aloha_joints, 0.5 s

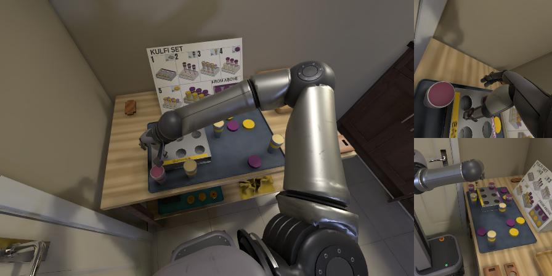R joints 113 33 60 118 -112 -39 52, 450 44 932, 0 0 -100, 70 71 0, 68, tips 13 -1 105, 20 80 105, 5 80 105, -8 34 55. Torso joints 763. Base. Head -19 55. Camera 119 -25 1424, 54 -19 -82, -33 -94 0
[1.966, 0.580, 1.053, 2.056, -1.948, -0.674, 0.912, 0.85, 0.013, -0.001, 0.105, 0.020, 0.080, 0.105, 0.005, 0.080, 0.105, -0.008, 0.034, 0.055, 0.763, 0.000, 0.000, 0.000, -0.340, 0.963]

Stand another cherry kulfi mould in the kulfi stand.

[1.953, 0.579, 1.078, 2.253, -2.136, -0.784, 1.172, 0.85, 0.013, -0.001, 0.105, 0.020, 0.080, 0.105, 0.005, 0.080, 0.105, -0.008, 0.034, 0.055, 0.763, 0.000, 0.000, 0.000, -0.338, 0.962]
